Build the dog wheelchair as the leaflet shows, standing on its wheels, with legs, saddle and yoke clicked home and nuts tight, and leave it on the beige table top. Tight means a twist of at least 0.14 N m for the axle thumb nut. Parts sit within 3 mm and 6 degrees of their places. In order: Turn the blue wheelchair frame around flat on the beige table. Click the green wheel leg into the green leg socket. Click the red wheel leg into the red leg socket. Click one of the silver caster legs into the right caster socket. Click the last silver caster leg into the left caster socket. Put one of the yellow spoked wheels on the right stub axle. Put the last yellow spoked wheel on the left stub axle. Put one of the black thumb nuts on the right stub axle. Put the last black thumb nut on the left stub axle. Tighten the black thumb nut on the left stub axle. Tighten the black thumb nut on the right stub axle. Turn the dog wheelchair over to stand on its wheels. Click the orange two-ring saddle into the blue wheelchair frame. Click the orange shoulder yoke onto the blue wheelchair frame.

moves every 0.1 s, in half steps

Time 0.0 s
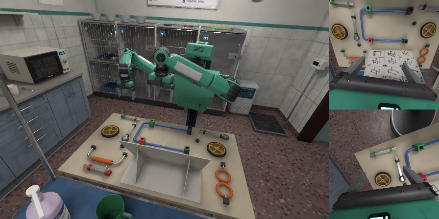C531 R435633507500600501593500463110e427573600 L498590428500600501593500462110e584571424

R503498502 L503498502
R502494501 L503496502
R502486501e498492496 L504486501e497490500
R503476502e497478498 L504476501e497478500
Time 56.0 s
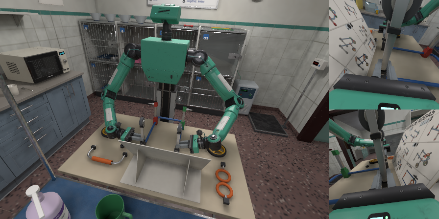C531 R478660429598499479479501402015e394639526 L525661417408534521522500598015e627619480

R498508503 L499506502
R498508503 L500506503
R499508502 L500508503
R499508502 L500508503
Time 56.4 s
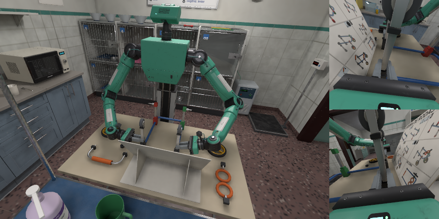C531 R478662429598499479479501402015e395640526 L525663417408534521522500598015e627620480

R498510503 L499508502
R498512503 L499508502
L500508503
R496514502 L500508503
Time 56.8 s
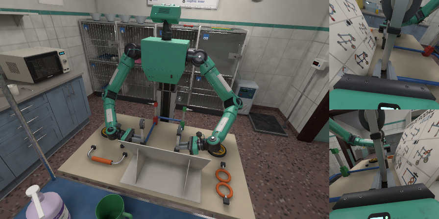C531 R478662429598499479479500402015e395640526 L525664417408533520522500598015e626621480

hold
hold
R498506503 L499502502
R498500503500500500532 L499498502500500500532
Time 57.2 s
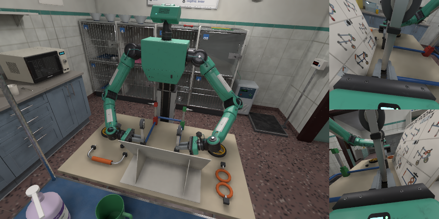C531 R478662429598499479479500402015e395640526 L525664417408533521522500598016e626621480

hold
R499498502
hold
R496496505 L503494502
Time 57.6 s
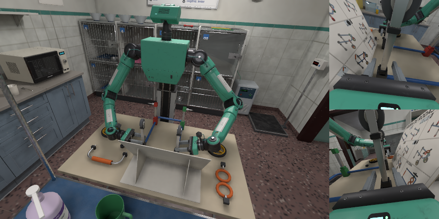C531 R478662429598499479479500402047e395640526 L525664417408533520522500598047e626621480

R477498508 L521490498
R454500511 L542484494498500499500
R441500516502500507500 L559482491498500493500
R437502521508500513500e446470515 L564482495498500486500
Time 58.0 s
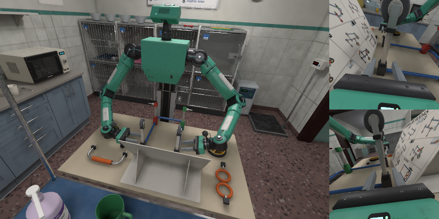C531 R468662431598502479479501402047e390638529 L535661415409537520522500598047e630617481

R438504526512500521500 L566492505498498476500
R443508530514500528500 L566506515498498466505
R449508532516502532500 L563514522497496463500
R455508534516502532505 L558518526497496463500
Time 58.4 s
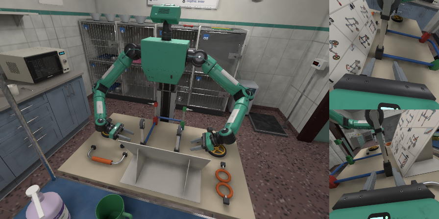C531 R457665437595525480477508403048e376628533 L549663418420558517519497598052e641606483

R459508535516502532500 L553520527496496465500
R462510534516504532500 L552518524495496464500
R463508530516504532500 L553514522496496462500
R465508531516504532500 L554510521496496462503
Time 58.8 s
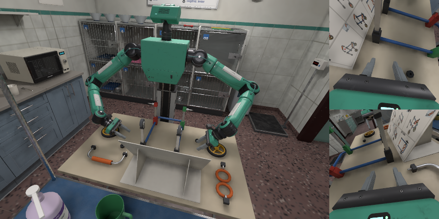C531 R449667443585549482472513405052e365617536 L561667423438578513515495599052e648595486

R463506530516504532500 L554508521495496464500
R462506531516504532505 L557504520495496464500
R460504530515506534500 L562498521495496464500
R460504530515506534500 L564494521495496464500
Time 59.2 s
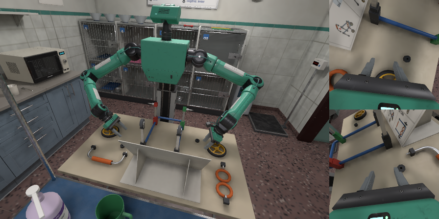C531 R440668450569570485464516408057e357606536 L573668427461592508511496599055e652586488

R457500531513506532500 L569490521495494464500
R455498531513508532500 L573488522495494464500
R453496533513508532500 L572496524495494464500
R452492534513508532500 L566508522493496465500
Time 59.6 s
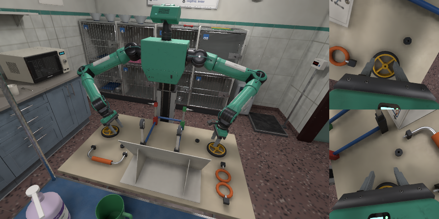C531 R432668455552585488456515411057e353598537 L587666431484599504506497600055e656577492

R449490535512508534503 L546524515494496471500
R447486535512508534500 L527536507496496479500
R445488537512508534496 L512526504497498488500
R447492538512510534500
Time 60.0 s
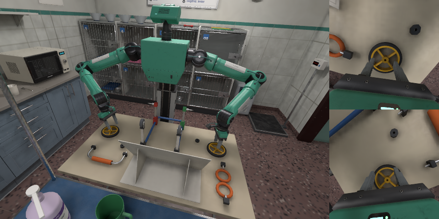C531 R419666463525597494446509416056e350592540 L594672433500600500504500600055e656579492

R449500535511510533500
R455512531509508532500
R468528523509506529500e505506484
R480536513506506522500
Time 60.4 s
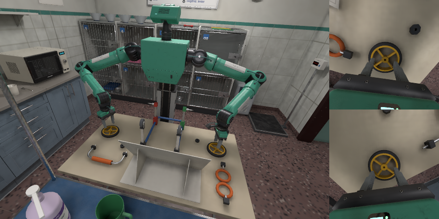C531 R410670469503600499440502420056e350591539 L594672433500600500504500600055e656579492

R491524506503504512500
R496508505 L499500502
hold
hold
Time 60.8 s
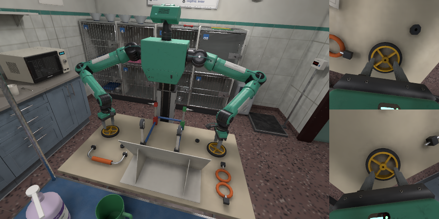C531 R409672469500600500439500421056e351592538 L594672433500600500504500600055e656579492

R501516506 L511518508502496501500
R504534508500498500500 L523536512502494501500
R504544508 L517544510
R501544506 L506542505
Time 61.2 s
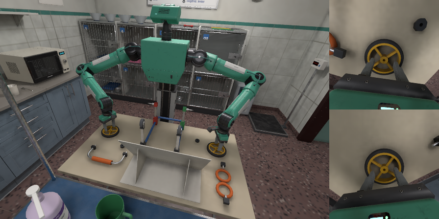C531 R410680470500600500440500420056e352595537 L597680435500600501501499600055e656580492

R499536502 L499536502
R499526502 L499526502500500500500
R499518502 L499518502
R500512503 L500512503
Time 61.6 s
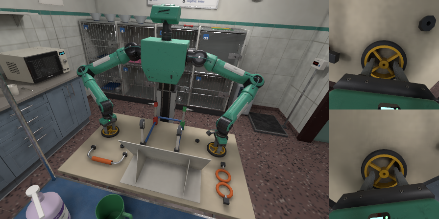C531 R410685470500600500440500420056e353597537 L597686435499600501501499600055e654584492

hold
hold
R499500502498500499460 L500498500500500500460
R499500502498500499460 L500498500500500500460
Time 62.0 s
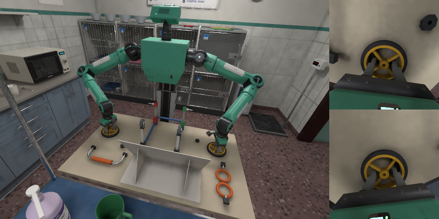C531 R410686470500600500440500420037e353598537 L597686435499600501501499600036e654584492

R499498502500500500460 L499498502500500500460
R500498500500500500490 L500498503500500500490
R502498501500500500490 L500498503500500500490
R500498503500500500490 L500498503500500500490
L499498502
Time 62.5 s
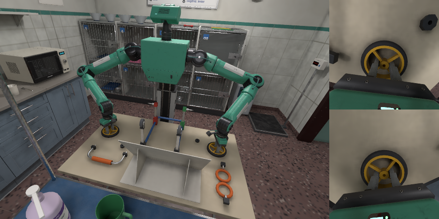C531 R410686470500600500440500420030e353598537 L597686435499600501501499600031e654584492

hold
hold
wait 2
R500474500 L500474503
R502450501 L500448503
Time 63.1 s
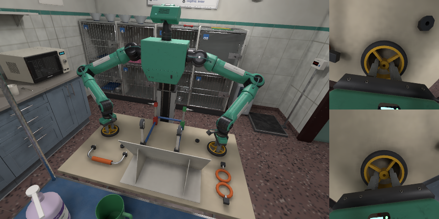C531 R410682470500600500440500420030e353597537 L597683435499600501501499600031e655583492

R505436504498498493500 L496436505501500508500
R508436509497496488500 L490436513504502518500
R516444515494492478500 L484446528505504526500
R527456520493490470500 L479458539508504533500
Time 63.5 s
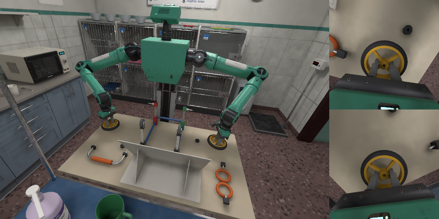C531 R413670472512599497444505418030e349590542 L595671438485599504503496600031e658573495

R535468526491490466500 L473470547507506538500
R539476529489492464500 L470476550507506538500
R539484529489492464500 L471480553507504538500
R540486527488490466500 L473482550507504538500
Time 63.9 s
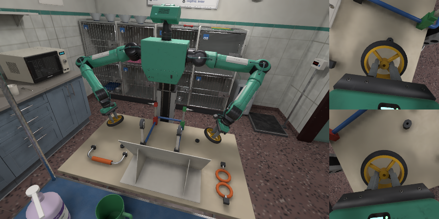C531 R421666478538592492452512413030e347585552 L589666449459591510508493599031e661562499

R539486524488490466500 L474482548506504539500
R538486523488492466500 L475480547506506539500
R536486522488492466500 L479478542506504539500
R534484521487492468500 L479476542506504539500
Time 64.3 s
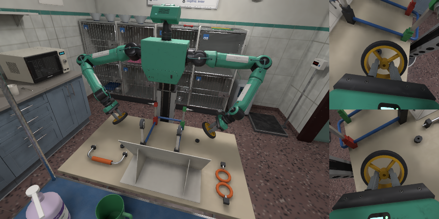C531 R429663482560579488461515409030e346582558 L584662458435575515513492599030e661556501

R533480519487492468500 L482472541504504538500
R533478519487492468500 L485470541504504538500
R533478522485494466500 L486470539506504539500
R534476525485494466500 L487468540506504539500
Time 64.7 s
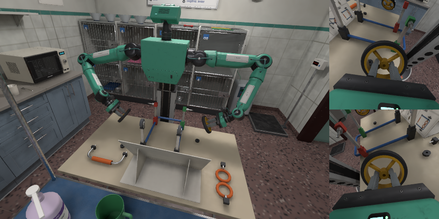C531 R437658487578560484469515406030e346581563 L580656466418553519518493598030e661554502

R534472528484494468500 L491464543504502538500
R537468535484494468500 L495462544504502538500
R538466543484496468500 L494462545504502538500
R540462550482496467500 L491462546504502538500
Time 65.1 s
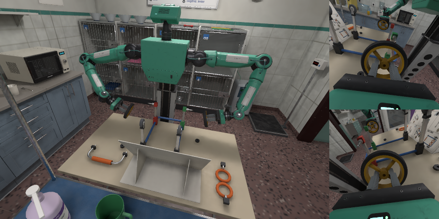C531 R444651494591538481475510404030e346582568 L579648475406528521520495598030e662554503

R545460556482496467500 L484462545501502538500
R551460558482498467500 L475466544503500537500
R559460554482498467500e508520516 L465474537503500532500
R564464548484498468500 L461482526502502524500
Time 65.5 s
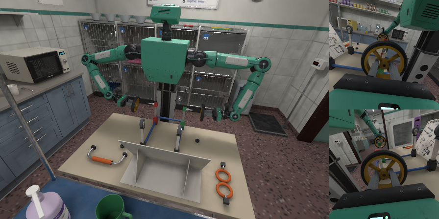C531 R456643506597512479478503402030e348584573 L573641483402503521521499598030e661558502

R563474529487498473500 L472492514500502513500
R558484513490500480500
R536490505496500489500
hold
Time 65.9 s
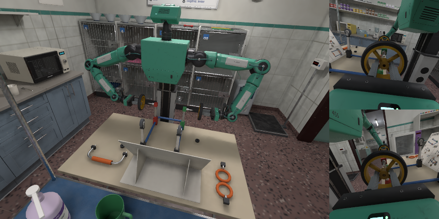C531 R466639508598499479479501402030e351594574 L571641484402500522522500598030e661561502

hold
hold
R499500502
hold
hold
R499500502
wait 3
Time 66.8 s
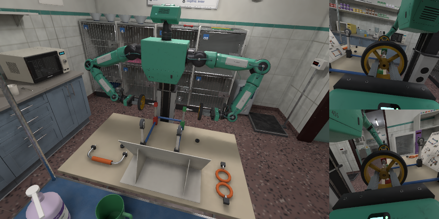C531 R465640508598499479479501402030e351594574 L571641484402500522522500598030e661561502

R521498498498500499500 L478496506
R539498494 L459496512
R542496494 L457496511
R529496494 L468498509
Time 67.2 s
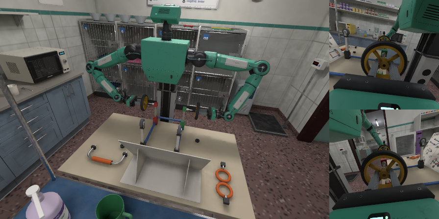C531 R472639507598498479479500402030e354599572 L564641485402500522522500598030e661563501

R517498498 L482498507
R506500502501500498500
hold
hold
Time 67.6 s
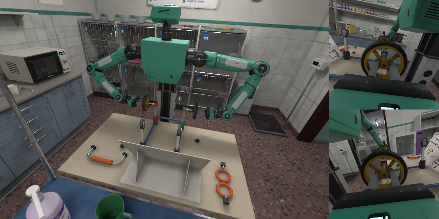C531 R474640506598498479479501402030e355601572 L562641486402500522522500598030e661564501

R499498502 L499498502
R500498500 L496498502
R503498500 L493500502
R507498500 L492500504
R510498500 L489498504
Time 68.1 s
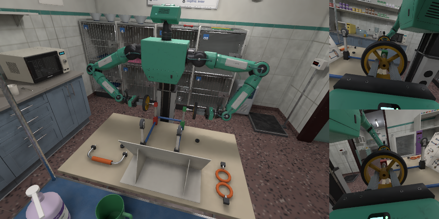C531 R475639506598498479479501402030e355602571 L561641486402500522522500598030e661565501

R510498500 L489498504
R510498500 L489498504
R510498500 L489498504
R510498500 L489498504
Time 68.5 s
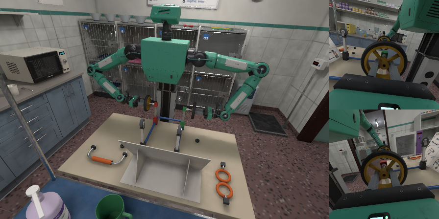C531 R477639505598498479479501402030e356604570 L559641486402500522522500598030e661566501

R510498500 L489498504
R510500500 L489498504
R510500500 L489498504
R511498498 L489498504
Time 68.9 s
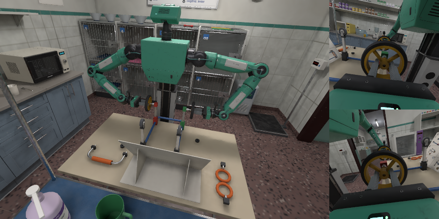C531 R479639505598498479479501402030e357606569 L556641487402500522522500598030e661567501

R511498498 L489498504
R510498500 L489498504
R510498500 L489498504
R510498500 L488498506
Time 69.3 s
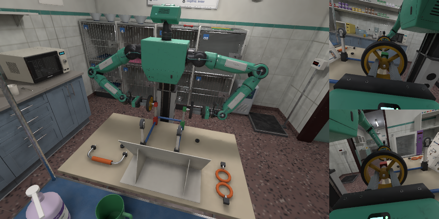C531 R482639504598498479479501402030e358608568 L554641487402500522522500598030e660568500

R510498500 L489498504
R510498500 L489500504
hold
L496498502
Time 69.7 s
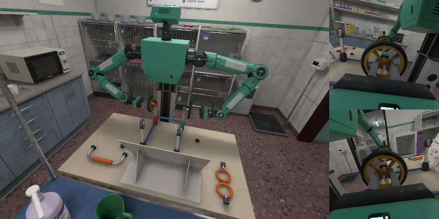C531 R484639504598498479479501402030e358609567 L552641488402500522522500598030e660570500

R500500503
hold
R500500503498500499523 L499498502500500500523
hold
hold
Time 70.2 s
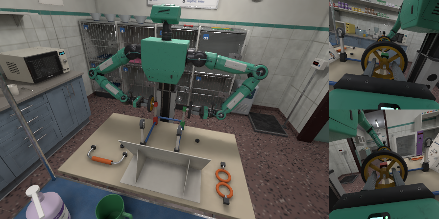C531 R484639504598497479479500402053e359610568 L552641488402500522522500597053e660570500

R499498502
R496498502 L503498502
R475498507e488478506 L524498498
R453500513502500501500e478458516 L544500491
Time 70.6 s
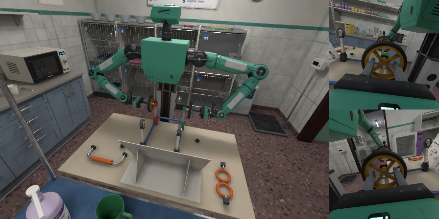C531 R482639504598497479479501402053e358608568 L554641487402500522522500598053e660568500

R439502512500500507500e472444517 L551504488505500494500
R436506505499500514500e470436510 L544508485508500486500
R439510485498500523500 L532516477512500477500
R443516465496500532500 L520524470515498469500
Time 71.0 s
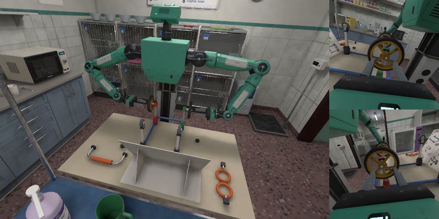C531 R469641504597508479479498402053e351595570 L564643483403508522522492597053e661562501

R453522450495498536500 L511530466518498466500
R463522443495498536500 L505532464516498465500
R470522440495498536500 L501532466516498465500
R473524440495496536500 L498532466516496465500
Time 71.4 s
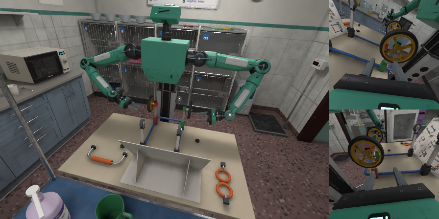C531 R460646492592533480482489402053e348588562 L565650475408530524516474595053e661562501

R473524443495494536500 L499532467516496465500
R474526448498496536500 L500530470516494465500
R475526454498496536500 L499528472513492465500
R475524457498494536500 L501526476512492464500
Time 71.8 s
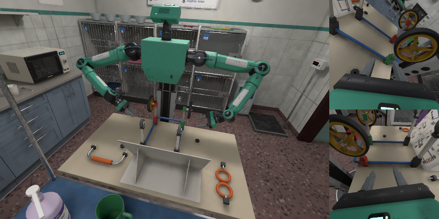C531 R455652481581556482490483402053e347587550 L565657468417549525504460592053e660565499

R475524457500492537500 L502524477512492464500
R475524457500492537500e507500440 L502522477512490464500
R475524457500492537500 L503520480509488464500
R476520455500492537500 L504518481507486463500
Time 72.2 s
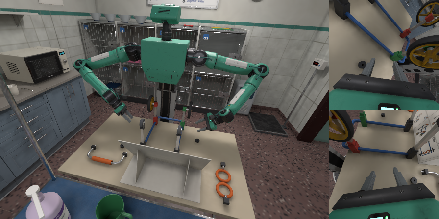C531 R450658470564576486501481402053e349587538 L565662463431568525486454588053e660568497

R478518449501490536500 L505516484506486465500
R479514444503490537500 L504514485503484465500
R481510438503490537500 L505512484502482464500
R483508432504490535500 L505510486502482464500
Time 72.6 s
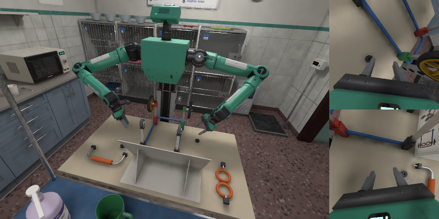C531 R445662458542590491513484402053e353589523 L566666459448583521465457583053e658571495

R485508426504490535500e542498404 L504508485499480467500
R486510422505492536500e548494401 L502506487497480468500e491516478
R486518425507494535500e555498406 L502502487495478466500
R487530433507494535500 L500500487494478468500
